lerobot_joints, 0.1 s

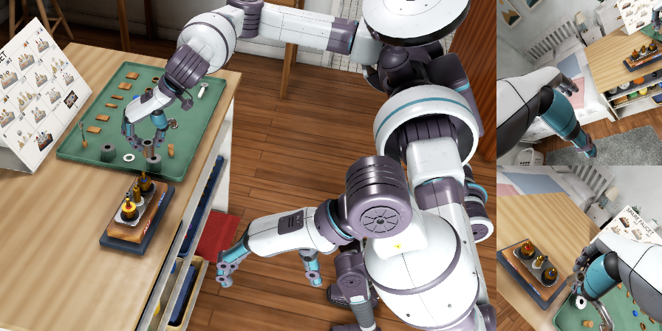R joints 125 14 -81 94 59 -90 69, 772 155 1025, -4 -4 -100, 99 13 -4, 21, tips 21 38 153, 34 78 154, 9 80 154. L joints 15 78 72 104 87 -108 3, 451 679 1229, 0 0 -100, -100 0 0, 119, tips 21 14 152, 30 -130 154, 6 -130 154. Torso joints 353. Camera 505 1171 1927, 0 -73 -68, -100 -6 6
{"right_j1.pos": 124.7, "right_j2.pos": 14.3, "right_j3.pos": -80.9, "right_j4.pos": 94.0, "right_j5.pos": 59.3, "right_j6.pos": -89.6, "right_j7.pos": 69.4, "right_grip.pos": 17, "right_thumb_x.pos": 21.4, "right_thumb_y.pos": 38.1, "right_thumb_z.pos": 152.8, "right_index_x.pos": 34.2, "right_index_y.pos": 77.9, "right_index_z.pos": 153.8, "right_middle_x.pos": 8.7, "right_middle_y.pos": 80.5, "right_middle_z.pos": 154.1, "left_j1.pos": 15.3, "left_j2.pos": 78.0, "left_j3.pos": 71.7, "left_j4.pos": 104.3, "left_j5.pos": 87.2, "left_j6.pos": -107.6, "left_j7.pos": 3.1, "left_grip.pos": 100, "left_thumb_x.pos": 21.4, "left_thumb_y.pos": 13.5, "left_thumb_z.pos": 151.9, "left_index_x.pos": 29.9, "left_index_y.pos": -129.6, "left_index_z.pos": 153.6, "left_middle_x.pos": 5.8, "left_middle_y.pos": -130.1, "left_middle_z.pos": 154.5, "t1.pos": 352.6}

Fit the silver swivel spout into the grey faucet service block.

{"right_j1.pos": 125.6, "right_j2.pos": 7.9, "right_j3.pos": -81.6, "right_j4.pos": 88.5, "right_j5.pos": 57.4, "right_j6.pos": -99.1, "right_j7.pos": 82.5, "right_grip.pos": 5, "right_thumb_x.pos": 25.4, "right_thumb_y.pos": 63.1, "right_thumb_z.pos": 143.8, "right_index_x.pos": 32.2, "right_index_y.pos": 66.3, "right_index_z.pos": 150.0, "right_middle_x.pos": 8.2, "right_middle_y.pos": 68.9, "right_middle_z.pos": 149.2, "left_j1.pos": 15.3, "left_j2.pos": 77.9, "left_j3.pos": 71.8, "left_j4.pos": 104.3, "left_j5.pos": 87.3, "left_j6.pos": -107.6, "left_j7.pos": 3.1, "left_grip.pos": 100, "left_thumb_x.pos": 21.4, "left_thumb_y.pos": 13.5, "left_thumb_z.pos": 151.9, "left_index_x.pos": 29.9, "left_index_y.pos": -129.6, "left_index_z.pos": 153.6, "left_middle_x.pos": 5.8, "left_middle_y.pos": -130.1, "left_middle_z.pos": 154.5, "t1.pos": 352.6}
